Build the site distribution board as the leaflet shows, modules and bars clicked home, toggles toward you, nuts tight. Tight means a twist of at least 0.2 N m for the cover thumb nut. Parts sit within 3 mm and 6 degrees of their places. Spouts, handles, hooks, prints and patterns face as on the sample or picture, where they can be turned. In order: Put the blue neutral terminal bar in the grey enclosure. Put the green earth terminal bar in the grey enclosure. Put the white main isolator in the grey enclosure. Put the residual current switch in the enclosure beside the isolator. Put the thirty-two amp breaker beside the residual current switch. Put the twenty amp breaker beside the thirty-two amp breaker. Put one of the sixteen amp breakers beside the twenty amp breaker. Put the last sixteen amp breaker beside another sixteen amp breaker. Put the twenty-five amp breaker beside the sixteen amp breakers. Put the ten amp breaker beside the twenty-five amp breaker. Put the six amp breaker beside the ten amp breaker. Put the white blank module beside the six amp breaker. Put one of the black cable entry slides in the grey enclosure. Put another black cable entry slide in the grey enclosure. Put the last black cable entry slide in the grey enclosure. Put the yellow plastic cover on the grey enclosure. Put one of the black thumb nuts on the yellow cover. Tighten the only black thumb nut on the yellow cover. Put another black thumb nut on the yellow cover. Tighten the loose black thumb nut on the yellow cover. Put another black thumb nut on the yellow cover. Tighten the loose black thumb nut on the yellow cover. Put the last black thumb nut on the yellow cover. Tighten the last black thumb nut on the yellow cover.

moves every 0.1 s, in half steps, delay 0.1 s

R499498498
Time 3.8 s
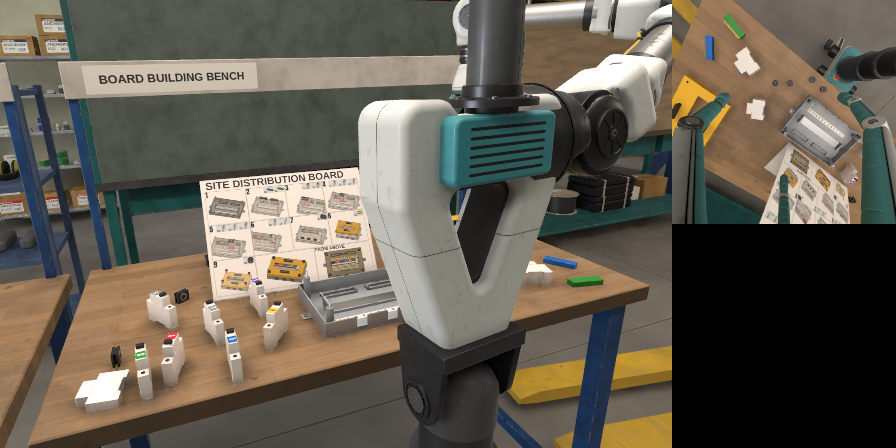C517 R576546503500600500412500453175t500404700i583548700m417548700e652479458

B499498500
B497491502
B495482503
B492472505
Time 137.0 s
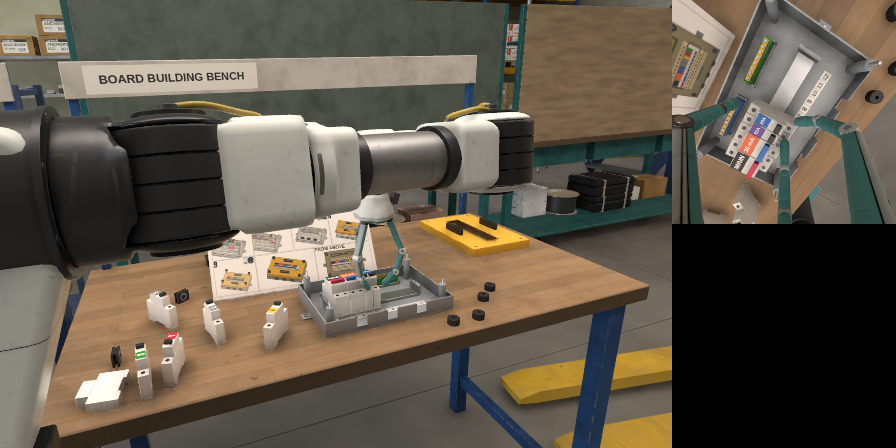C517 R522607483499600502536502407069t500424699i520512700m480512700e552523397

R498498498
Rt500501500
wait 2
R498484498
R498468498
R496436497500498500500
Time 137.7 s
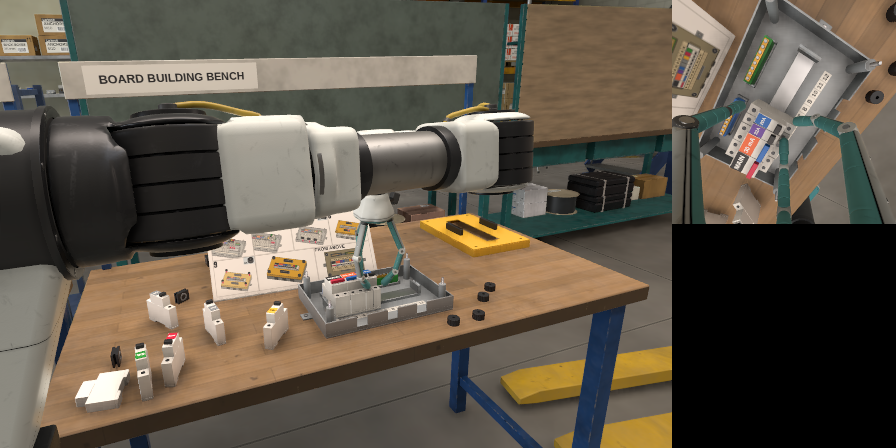C517 R522606483499600502536503407065t500428699i519511699m480511700e552523397

R495412495500494500500
R483400493500482498500
R467404490500464498500
R444430484500440498500
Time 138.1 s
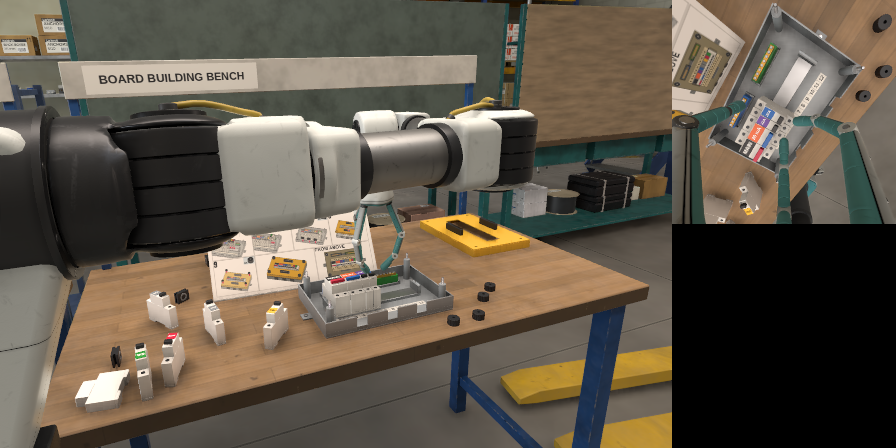C517 R521594483499600503541503409065t500428699i519511699m480511700e552521396

R422458481498418498500
R407484476498400498500
R397500474498390498500
R393508472498384498500
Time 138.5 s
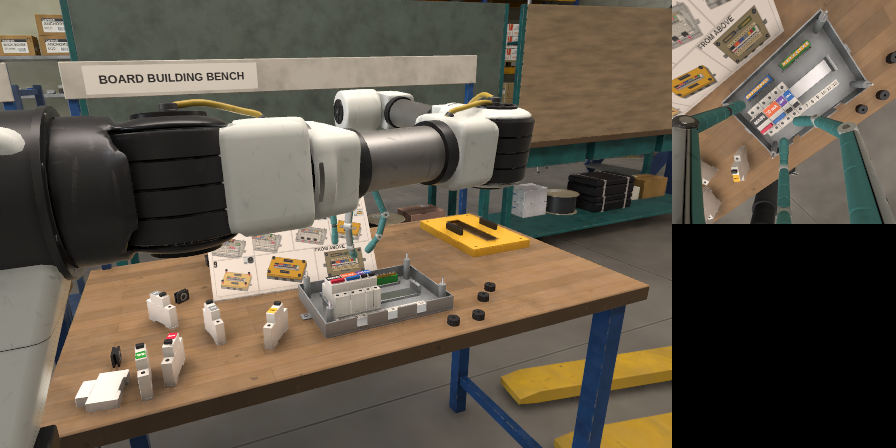C517 R509588480500600502576502435065t500428699i519511699m480511700e550521400

R391510471498382498500e480500531
R389512473500380498500
R389512473500380498500
R389514473498380500500
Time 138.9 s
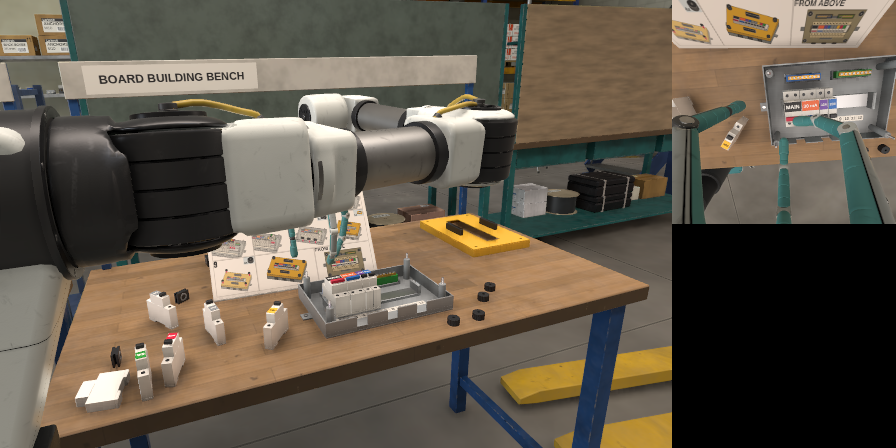C517 R493590476500600502600500493065t500428699i519511699m480511700e546522405

R391514473498380500500
R391514473498380500500
R391514471500382500500
R391514471500382500500
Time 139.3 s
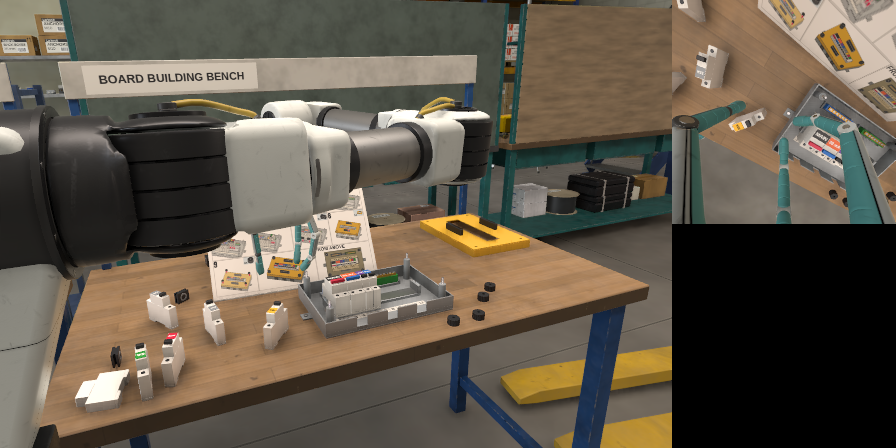C517 R476592473500600501584500555065t500428699i519511699m480511700e540523412

R391514473500380500500e451508548
R391514473498380498500e445506551
R389514473498380498500
R391514473498380500500
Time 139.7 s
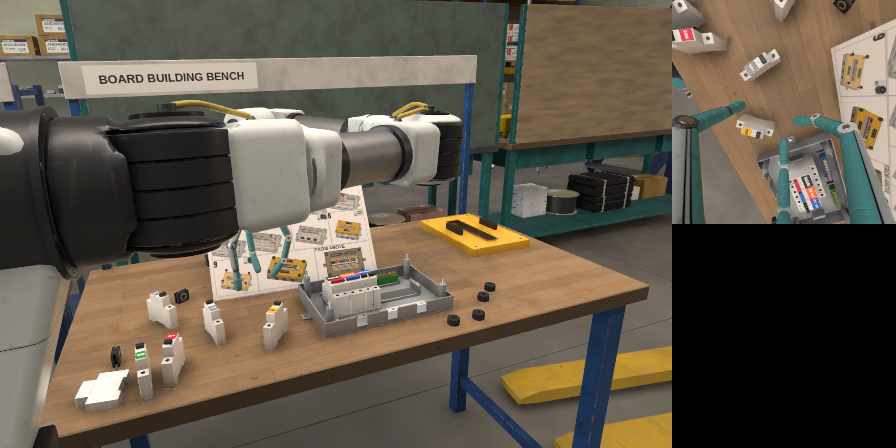C517 R459595469500600501534499594065t500428699i519511699m480511700e531524421

R391514471500382500500
R401512475500392502500
R413510477500404500500
R432506482500426500500
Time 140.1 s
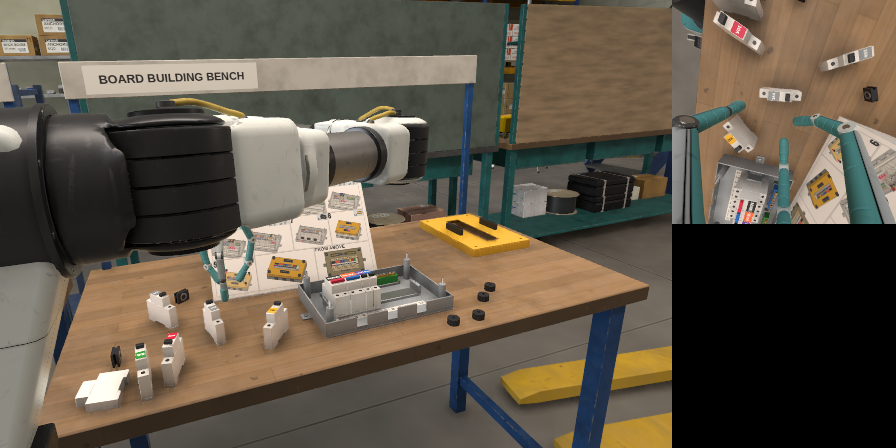C517 R442597465500600500473500596065t500428699i519511699m480511700e521526428

R454504486500448500500
R473502491500470500500
hold
hold
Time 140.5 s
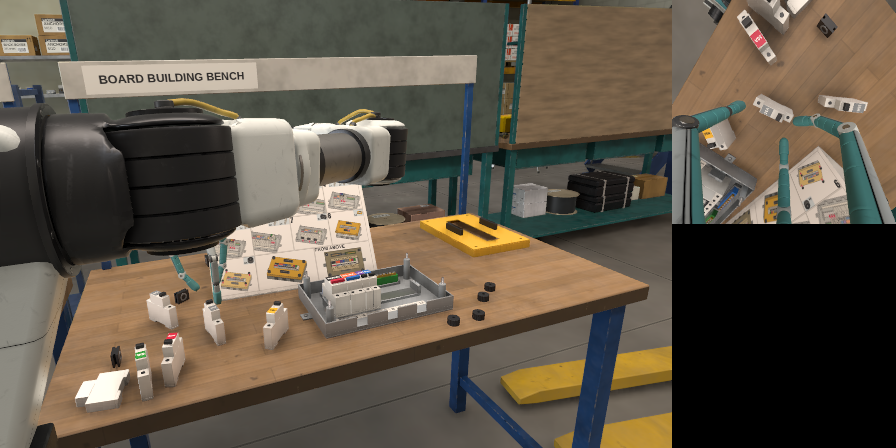C517 R435598463500600500447500585065t500428699i519511699m480511700e517527430

hold
hold
R499500496
R499506496
R499516496
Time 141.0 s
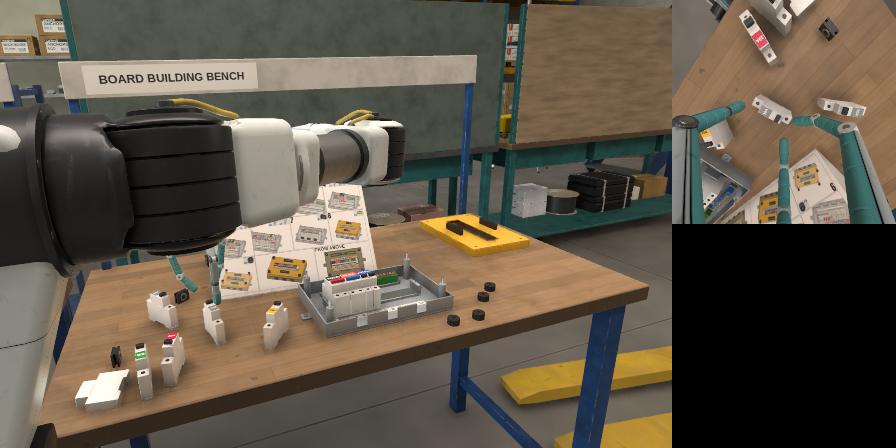C517 R435599463500600500446500584065t500428699i519511699m480511700e517527430

R499526496
R497536495500500502500
R497538495e505510497
R499536496
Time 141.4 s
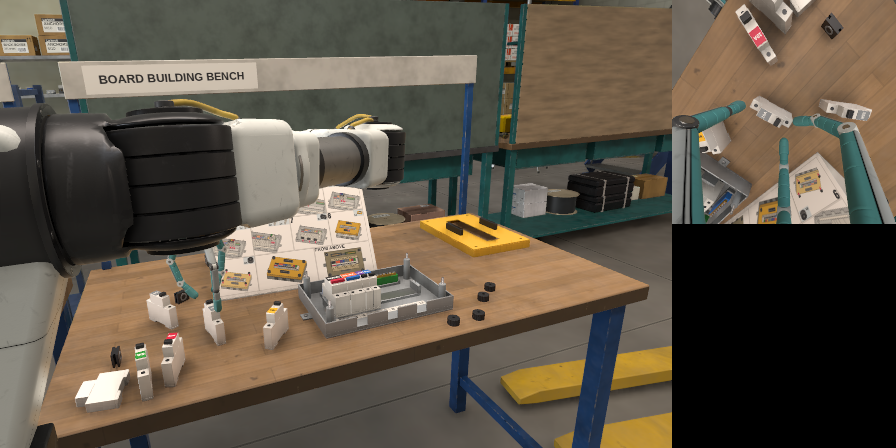C517 R435604463500600500446500584065t500428699i519511699m480511700e517529430

R501528496
R501518496
R501510494
hold
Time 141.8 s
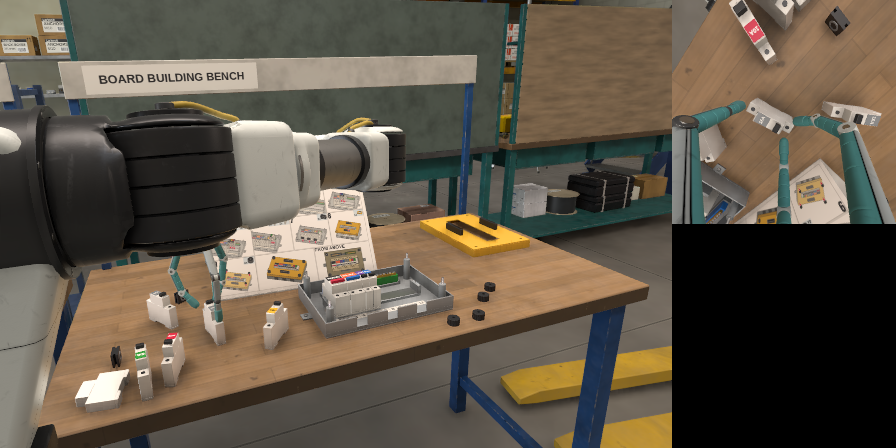C517 R435608463499600500446500584065t500428699i519511699m480511700e518530430

R499500496
hold
hold
Rt500527500i484490498m517490498
Rt500533500
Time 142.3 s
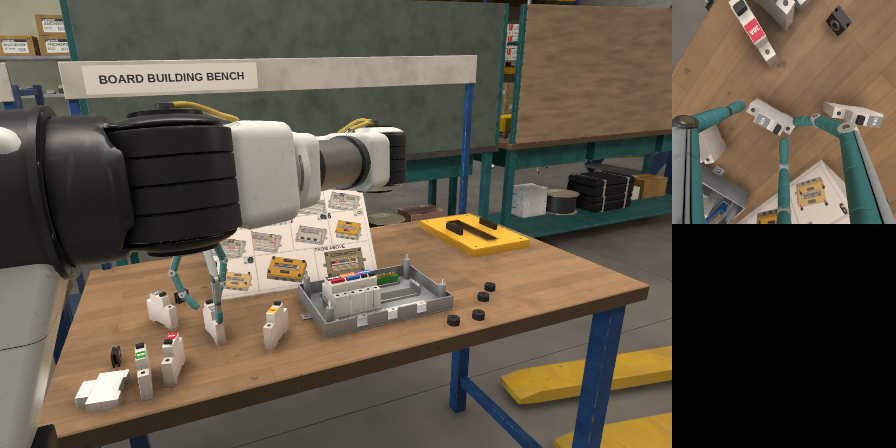C517 R435608462499600500446500584063t500430700i518511699m481511699e518530430

Rt500528500
Rt500521499i493496499m506496499
Rt500528497i490492497m509492497
Rt500527496i487486495m512486495
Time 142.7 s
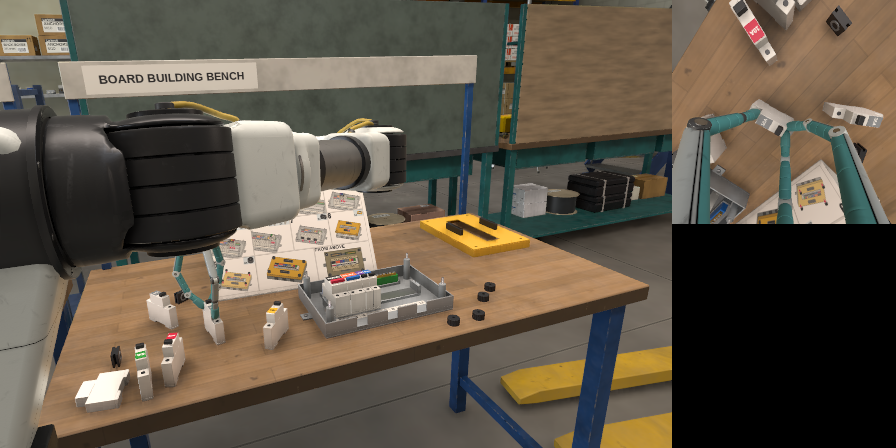C517 R435608462499600500446500584031t500455701i506508700m494508700e518530430

Ri485479492m515479492
Ri483473489m517473489
Ri483469486m517470486
hold
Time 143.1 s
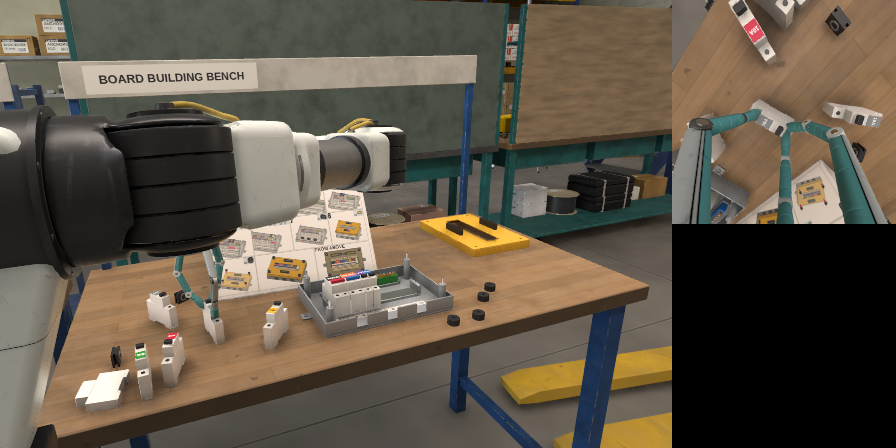C517 R435608462499600500446500584028t500452701i505503700m494503700e518530430

hold
hold
hold
R502488498500504500500
R506474499500508500500
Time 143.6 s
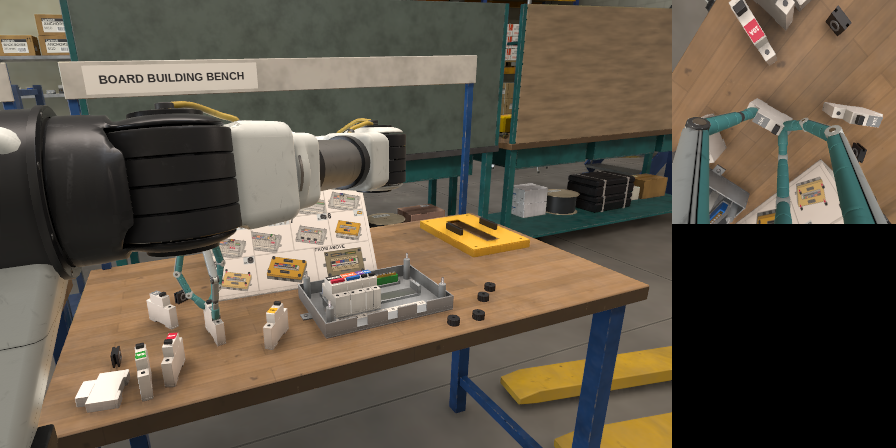C517 R435608462500600499446500584028t500449701i505501699m494501699e518530430

R522454504500524500500
R539436507500542500500
R565424513500568498500
R584418517500588498500
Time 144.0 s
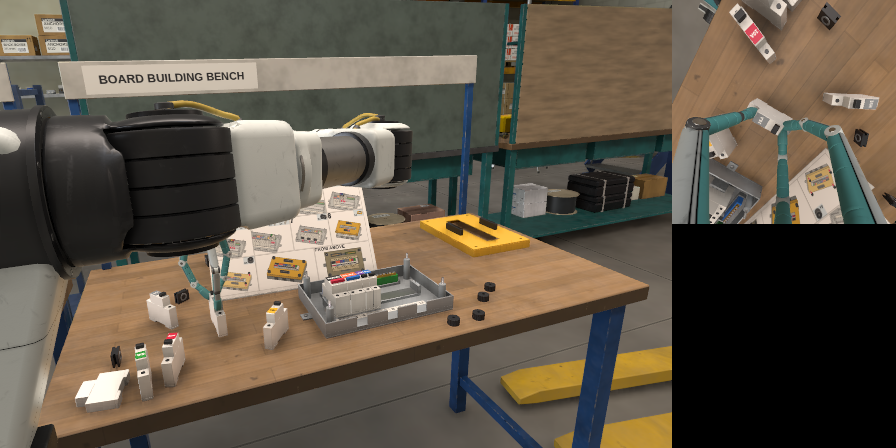C517 R440600464499600500463500593028t500449701i505500699m494501699e522527428

R602416522500604498500
R610418523500612500500
R614422524500618500500
R614426524500620500500
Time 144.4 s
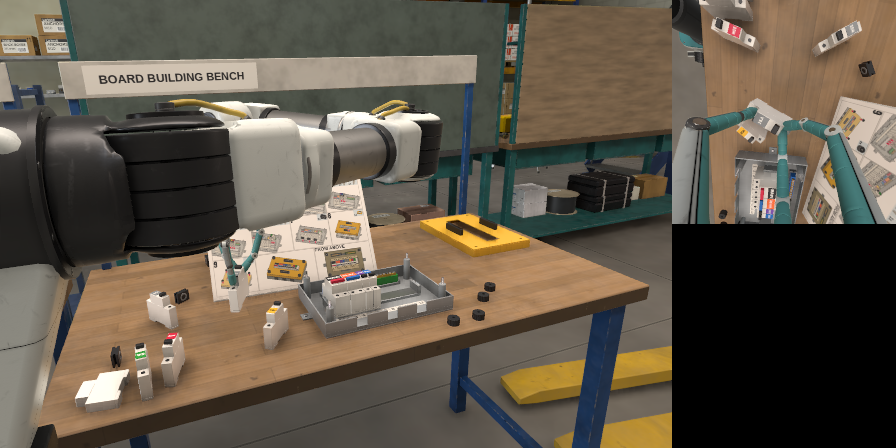C517 R457588468499600500520500598029t500449701i505500699m494500699e532523420

R614432524500620498500
R614442524500620498500e549480452
R614452524500620498500e545482453
R614460524500620498500
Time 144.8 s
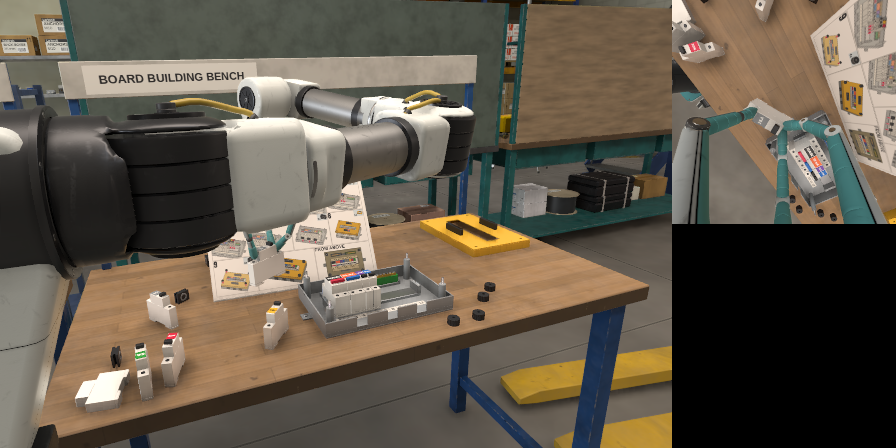C517 R475579472500600500575500566029t500449701i505500699m494500699e540520413

R614466524500620498500
R613472526500620498500
R615474526500620498500
R616476524502620498500
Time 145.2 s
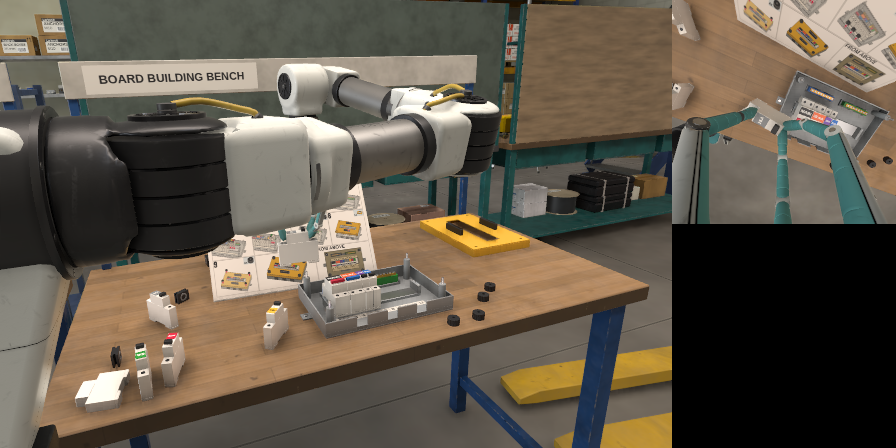C517 R493574476500600500600500507029t500449701i505500699m494500699e545519406

R614478524502620498500
R614478524502620498500
R614480524502620498500
R612484523502616498500
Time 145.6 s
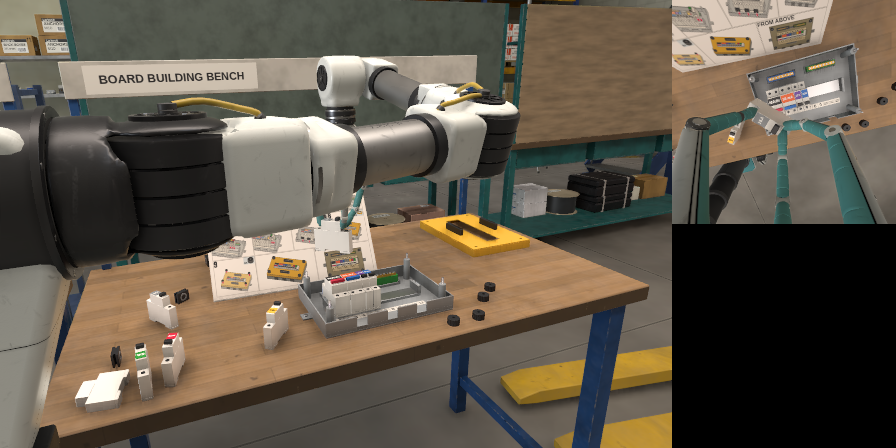C517 R511571481500600500584500445029t500449701i505500699m494500699e548518402

R600502519500606498500
R584526517500590498500
R561564512500566498500
R541596507502544498500
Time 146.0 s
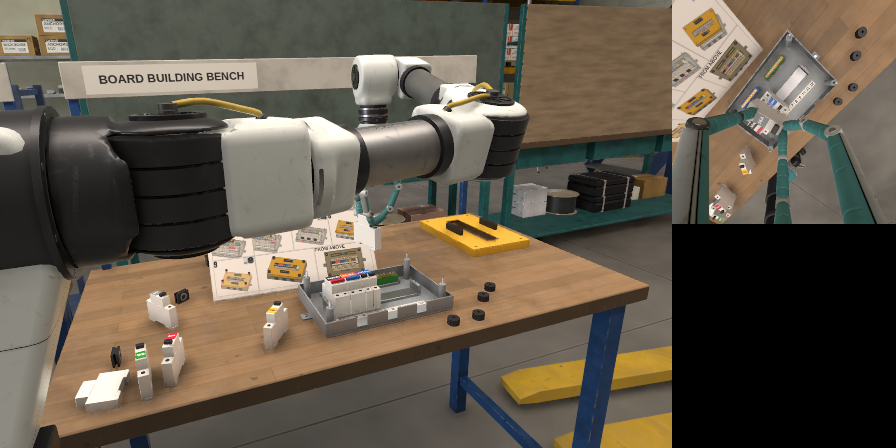C517 R525575484501600499545499411029t500449701i505500699m494500699e550519400

R522616502502524500500
R511618498
R503596496
R499568496
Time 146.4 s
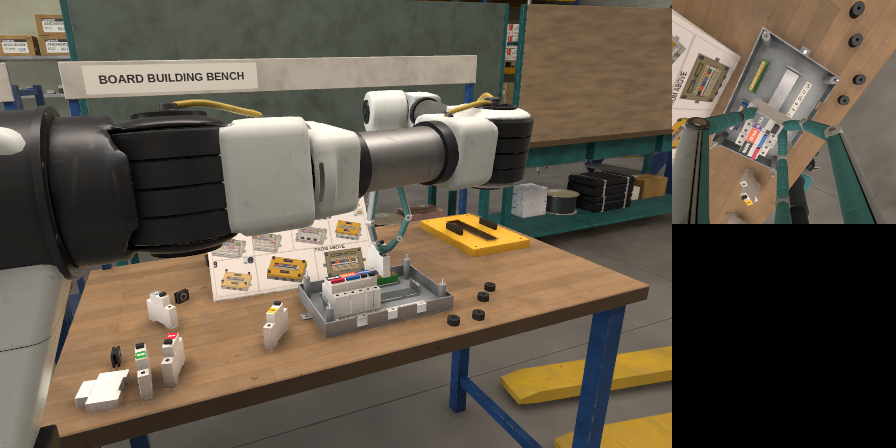C517 R528593485501600500535499407029t500449701i505500699m494500699e551522398

R499538496
hold
hold
R496498497
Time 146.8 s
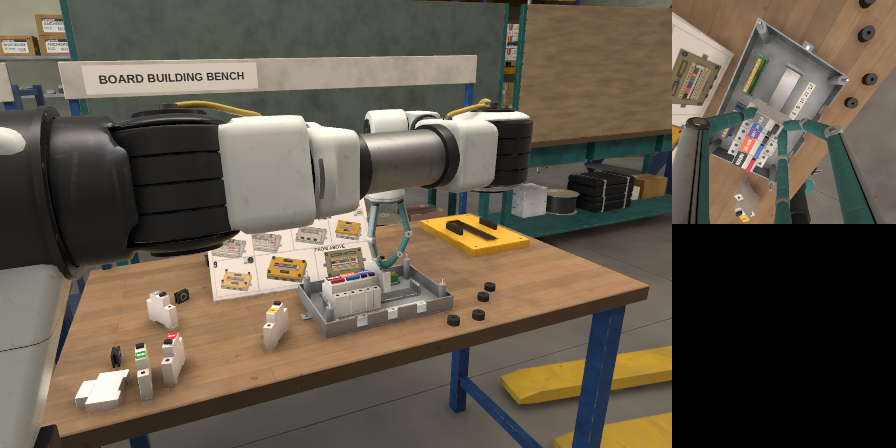C517 R529598485501600500535500406029t500449701i505500699m494500699e551522398

hold
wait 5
R499500496502498500500
R497504495504496501500
R497514493506494501500
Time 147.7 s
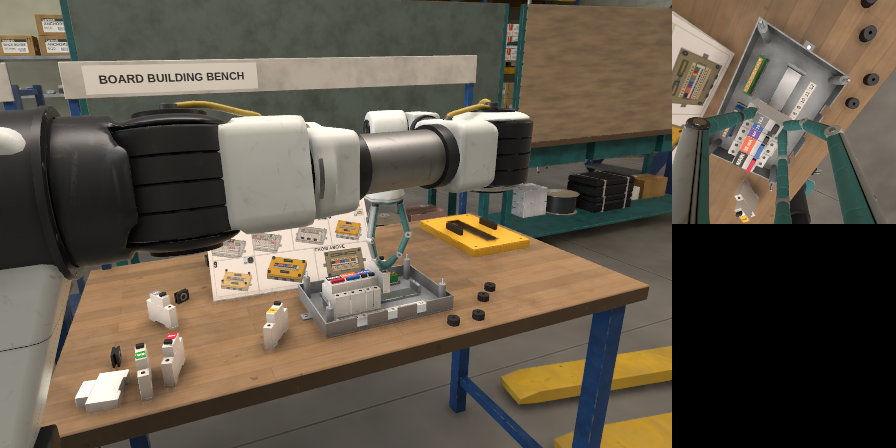C517 R528599485500600501536500407029t500449701i505500699m494500699e551522397

R495522493506494501500
R495524493
R493522493
R493520495
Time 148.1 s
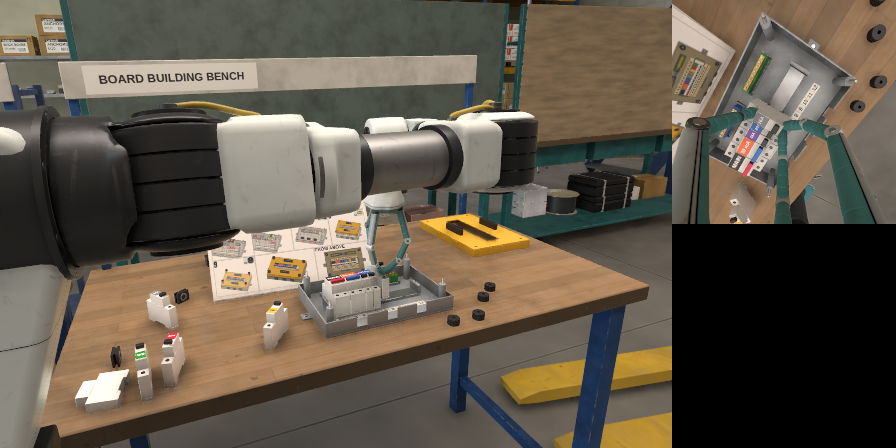C517 R528602484500600503539503408029t500449701i505500699m494500699e552523396

R495516495
R497512495
R496508497
hold
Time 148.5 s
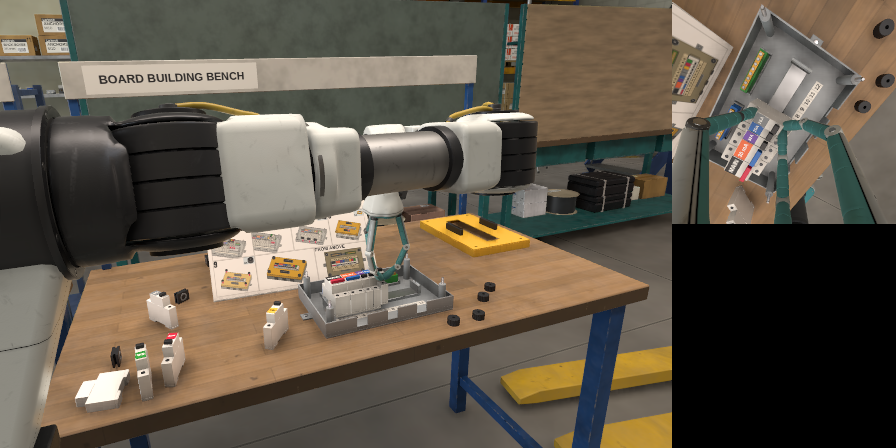C517 R527605484500600503539503408029t500449701i505500699m494500699e552523396

hold
R499498496
hold
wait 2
R498498498
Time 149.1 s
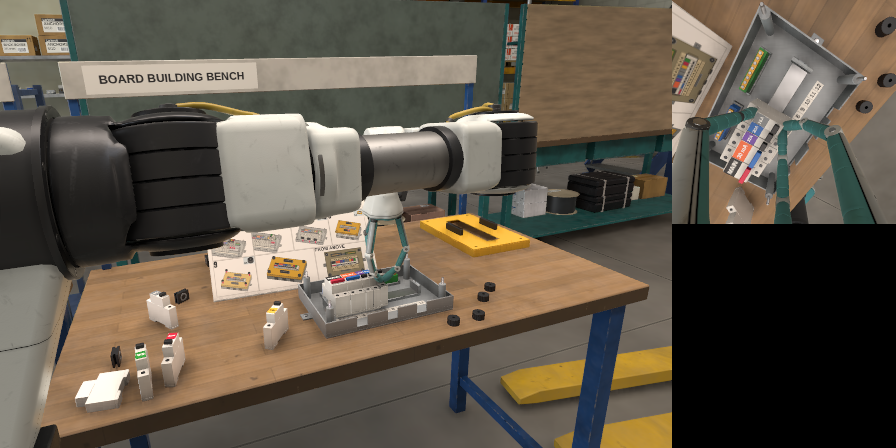C517 R527606484500600503539503408029t500449701i505500699m494500699e552523396

R498500498
R498506498
R498512498
R498518498
R498526498
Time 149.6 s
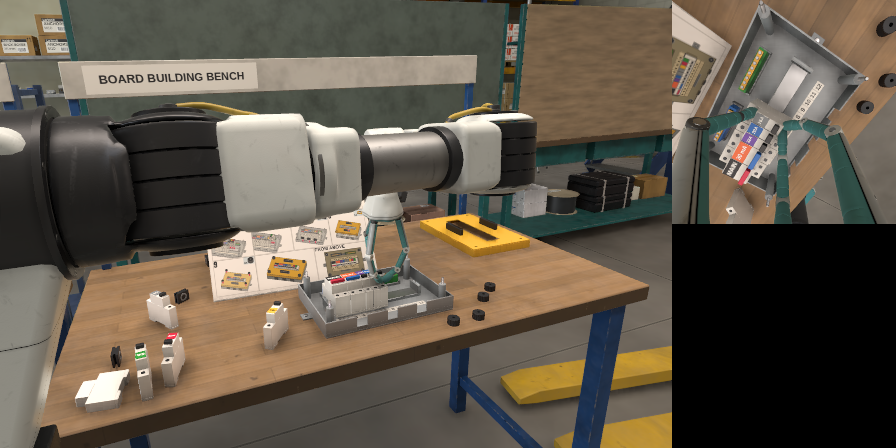C517 R527607484500600503539503408028t500449701i505500698m495500698e552523396

R500530498
R498532498i496504499m503503500
R498532498498498500500i495506500m504505501
Ri493506499m505505501
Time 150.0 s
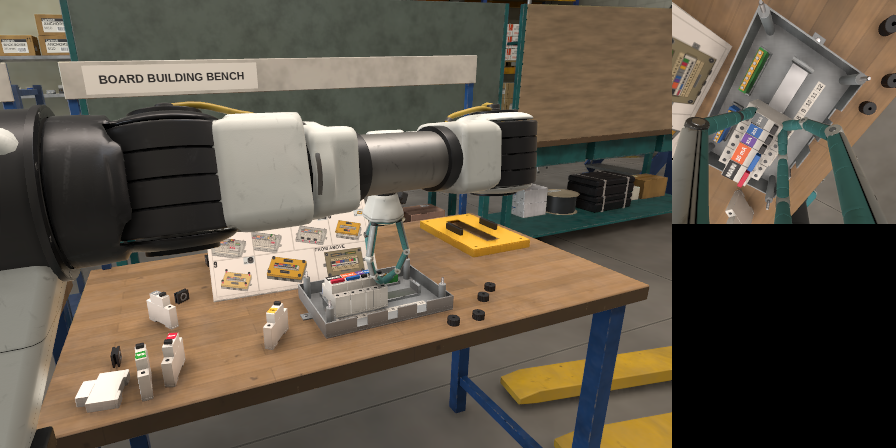C517 R527608485499600506538505408028t500452700i505504698m496504698e552524396

R504520490i491498498m506498499
R504512489i489490497m506490498
R502502490i487484495m507484497
R502492490
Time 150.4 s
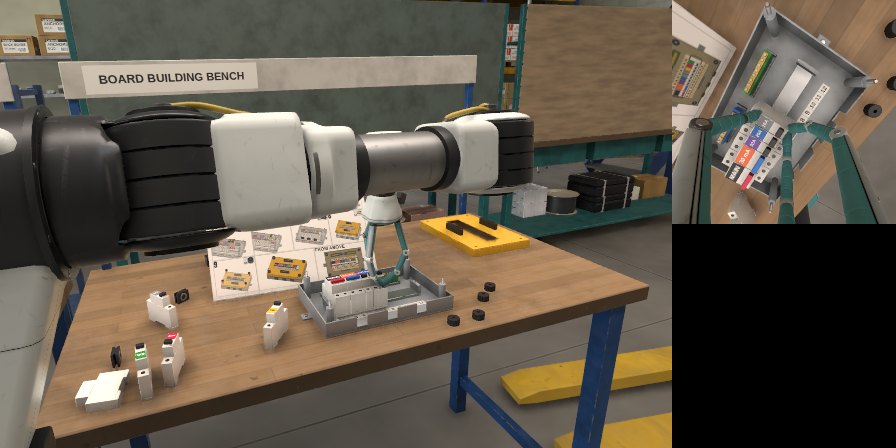C517 R526608486499600506539506408029t500456700i504508699m496508699e552524396

R499488492496500497500
R499488492
hold
R499490492
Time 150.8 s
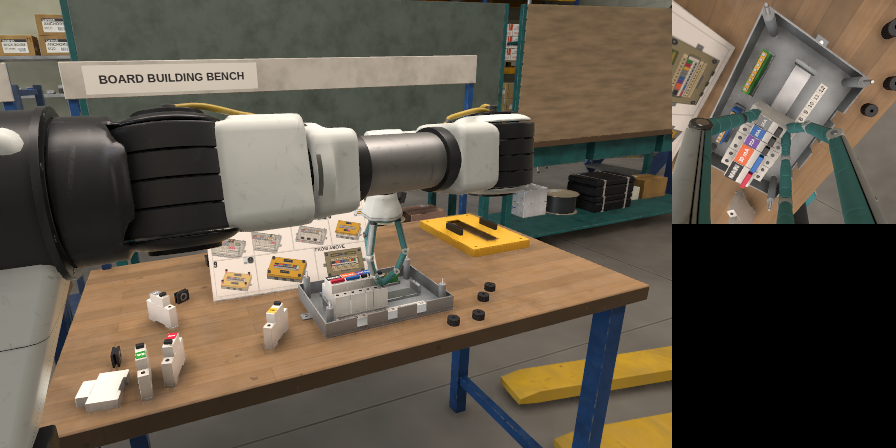C517 R527607485500600504539504408028t500454701i504507700m495506700e552524396

hold
hold
Rt500471499i515509500m485509500
Rt500467498i513507498m487507498
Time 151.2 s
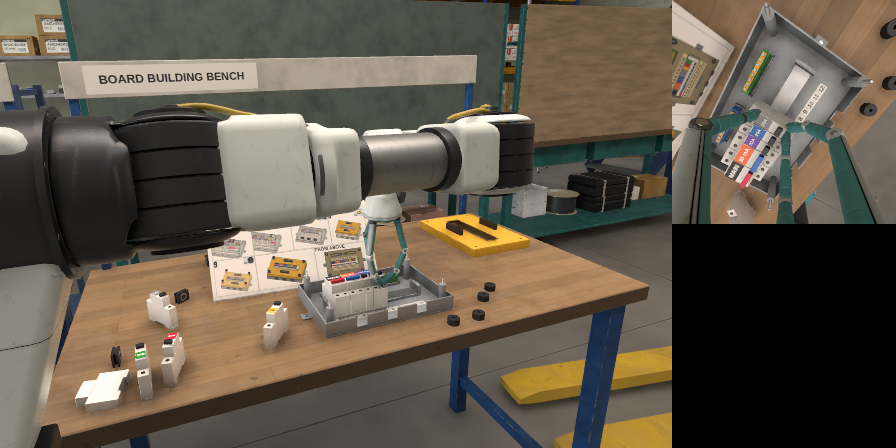C517 R527607485500600504539503408029t500454701i504507700m495506700e552524396

Rt500467497i512508497m488508497
Rt500485497i508503500m493504500
Rt500502500i504499501m497500501
Rt500508501i501498502m500498501
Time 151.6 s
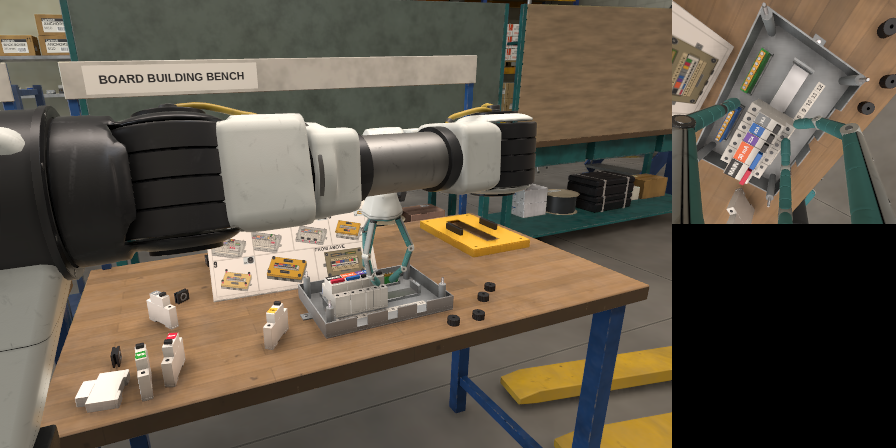C517 R527606485500600504539503408075t500418698i519514698m480514699e552523396

Rt500509502i499498501m502497501
Rt500505501
Ri500499500m500499500
hold
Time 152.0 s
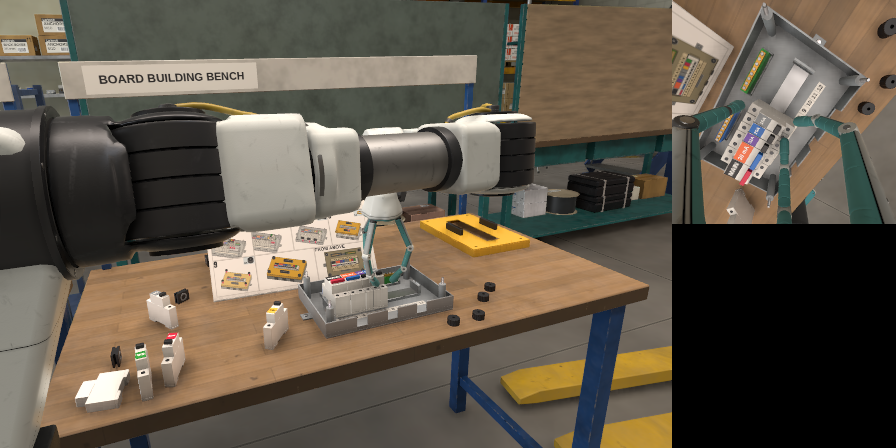C517 R527606485500600504539503408065t500428700i519511700m481511699e552523396

hold
R498484498
R498466498
R494434497
R489408496500498500500
R467398492500496500500
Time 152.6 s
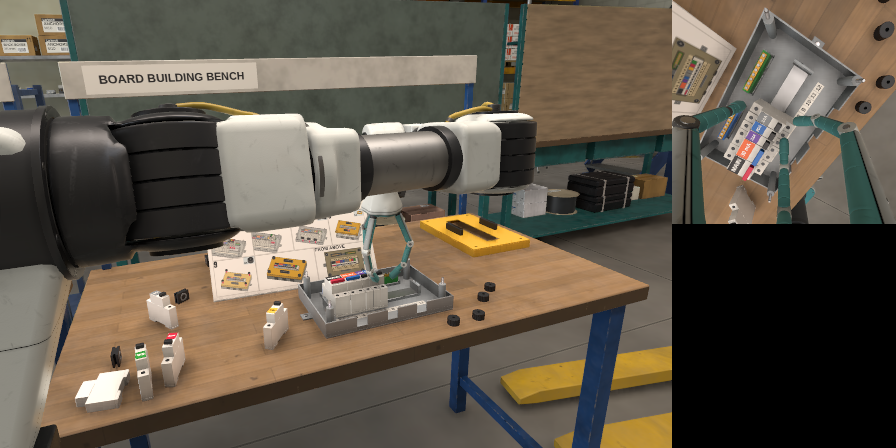C517 R527601485500600504539503408065t500428700i519511700m481511699e552522396

R441404490498492500500
R401434483498486500500
R370464480498482498500
R346492478498478498500
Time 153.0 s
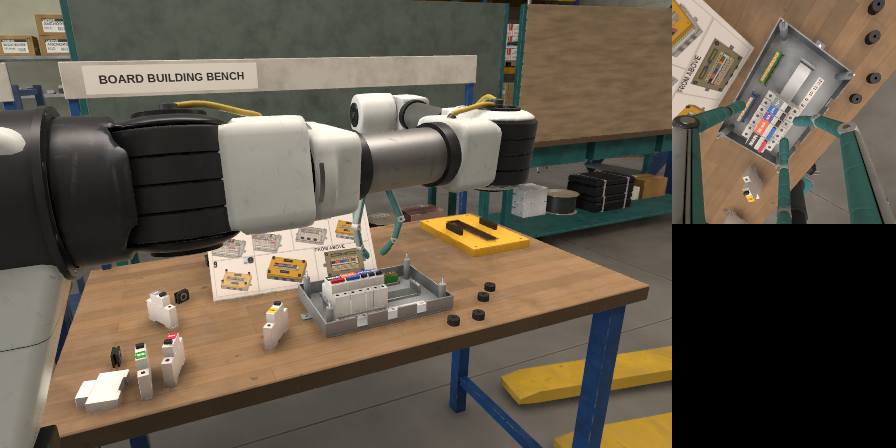C517 R517588483500600503543503410065t500428700i519511700m481511699e550522399

R332506475498478500500
R326514474498476500500
R324516472498476500500e448512564
R324518472498476500500
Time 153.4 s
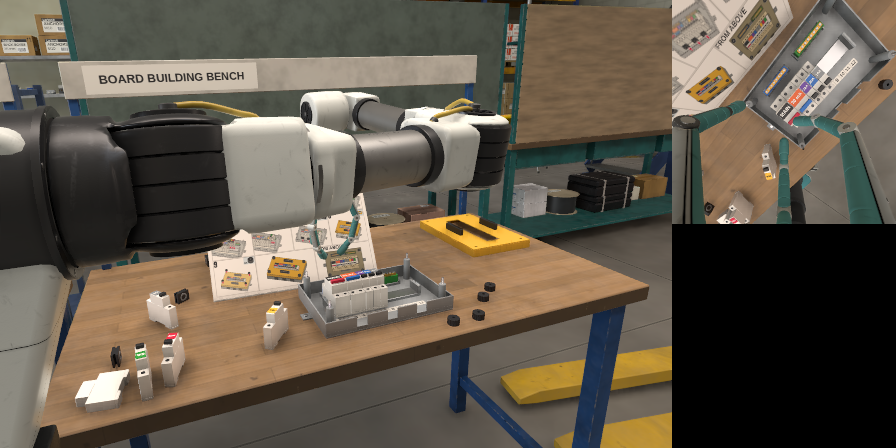C517 R491589480501600503554502416065t500428700i519511700m481511699e543524409

R324518472498476500500
R324518472498476502500
R324518472498476502500
R326518472500476502500
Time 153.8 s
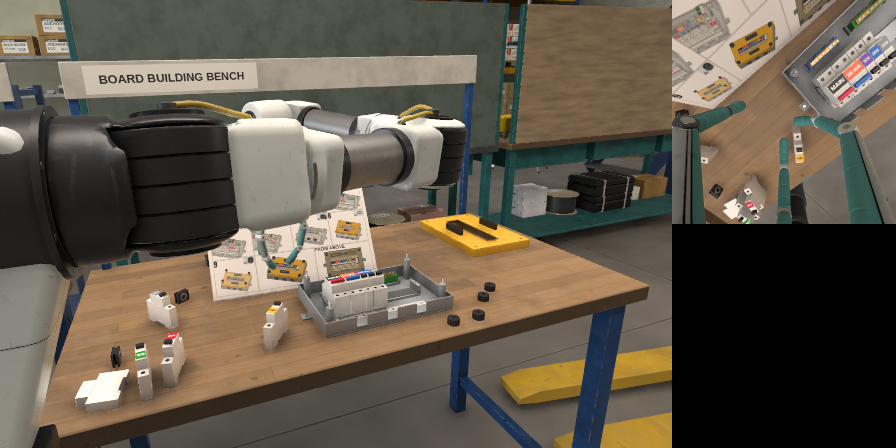C517 R464592476501600502565501424065t500428700i519511700m481511699e530527421

R324518472500476500500
R324518472500476500500e389516568
R326518472498476500500
R340516475500478500500
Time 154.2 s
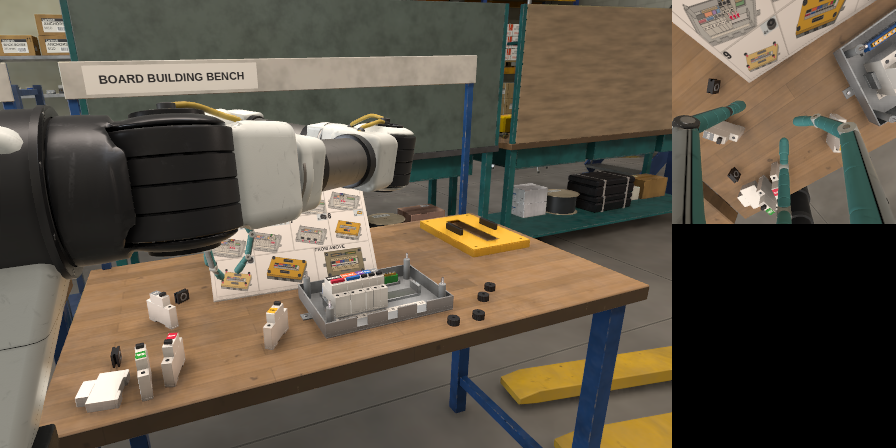C517 R437595472501600501574500433065t500428700i519511700m481511699e512529433

R358514476500480502500
R392510481500486502500
R423504485500490502500
R457502491
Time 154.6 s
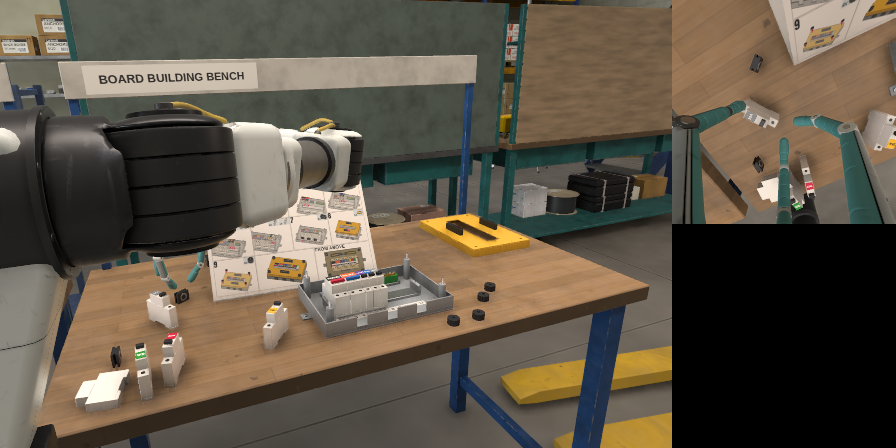C517 R415598469501600500580500441065t500428700i519511700m481511699e497531439

hold
R492498497
hold
hold
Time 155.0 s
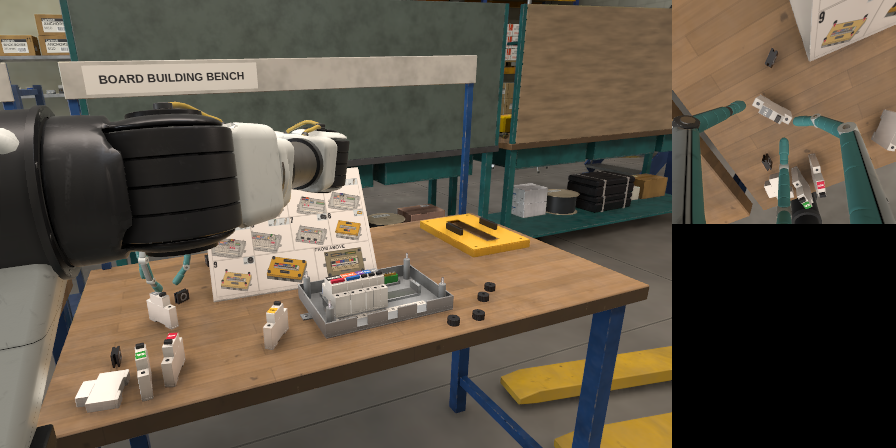C517 R411598469500600500581500442065t500428700i519511700m481511699e495531439

R498502498
R500508498
R500518498
R500528498
R500536498
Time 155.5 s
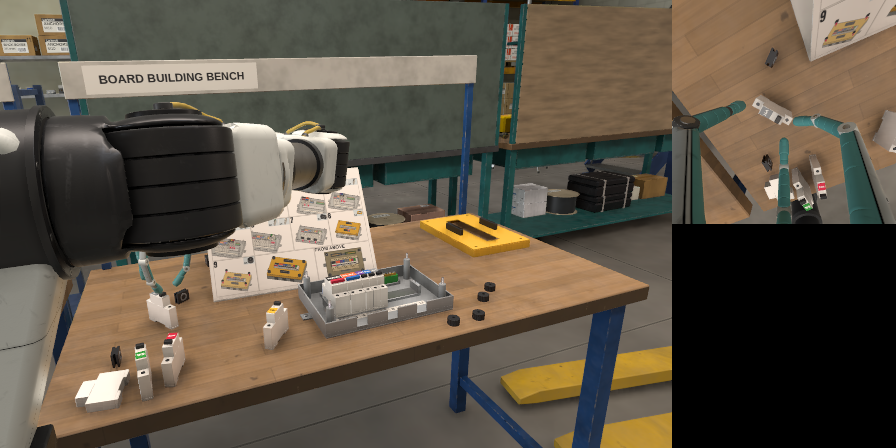C517 R412600469500600500581500442065t500428700i519511700m481511699e495533439

R500540498500498500500
R498536500
R496528499
R496520499
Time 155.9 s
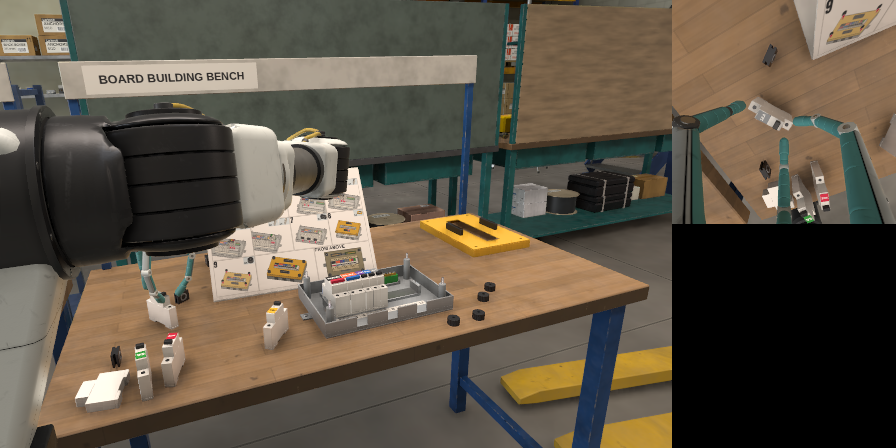C517 R412606469500600500582500442065t500428700i519511700m481511699e495535439

hold
R498504498
hold
hold
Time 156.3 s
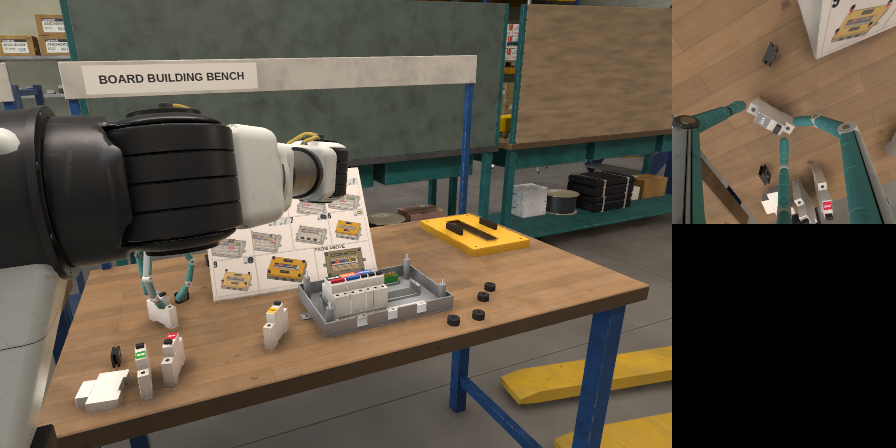C517 R411608469500600500582500443065t500428700i519511700m481511699e495536439

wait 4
R500498498
hold
hold
Rt500527500i483490498m516490498
Rt500533500
Rt500528500
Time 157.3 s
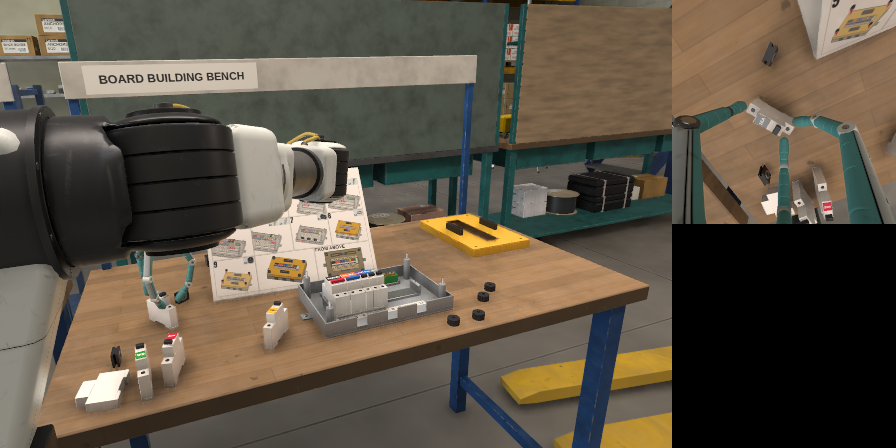C517 R411609469500600500582500443039t500446700i510506699m490506699e495536439

Rt500520498i494496499m507496499
Rt500530496i492491497m510491497
Ri489485495m514486495
Ri486479492m516480492
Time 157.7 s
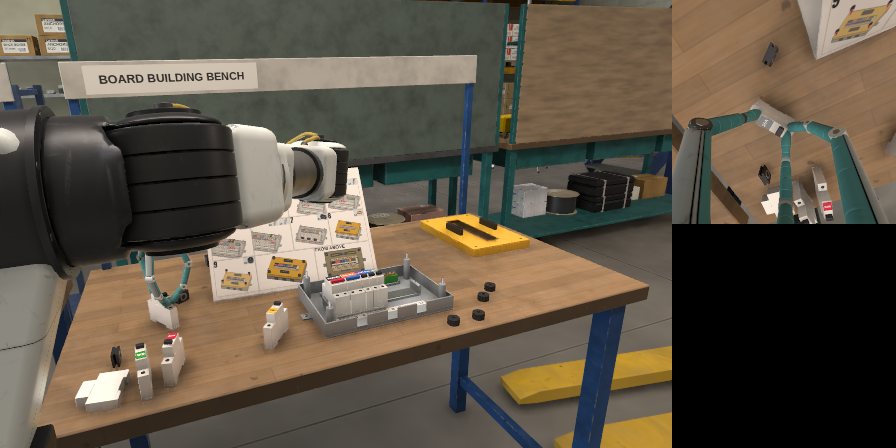C517 R411608469500600500582500443030t500457701i506509700m494509700e495536439

Ri484473489m517474490
Ri483469486m517470486
hold
hold
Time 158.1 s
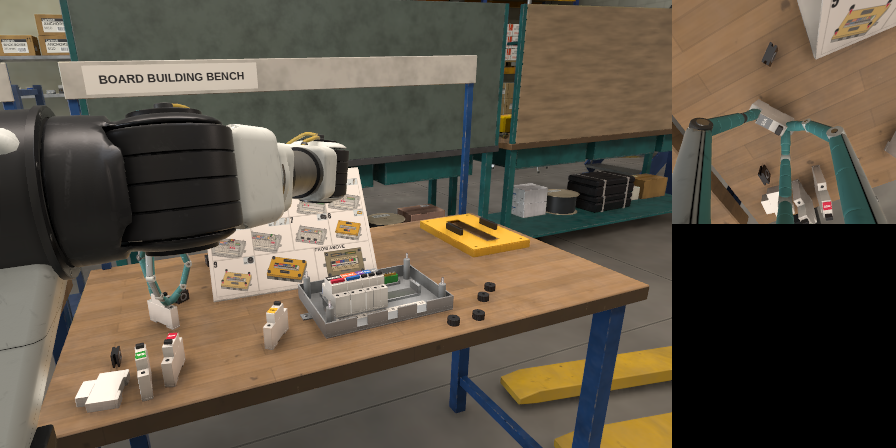C517 R412608469500600500582500443028t500451701i506503699m496503699e495536439

hold
hold
R500486498
R506472499500502500500
R524452500500504500500
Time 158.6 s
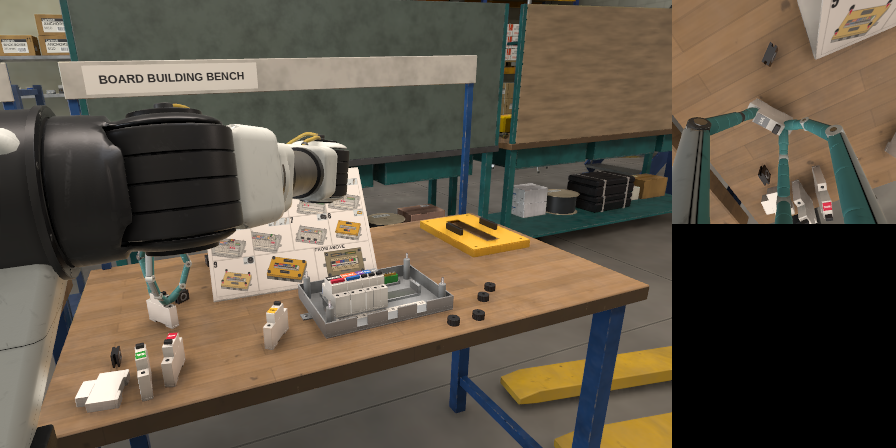C517 R412608469500600500582500443028t500449701i506501699m496501699e495535439

R548436504500508500500
R584428508500512500500
R615426514500516500500
R641430518500520500500
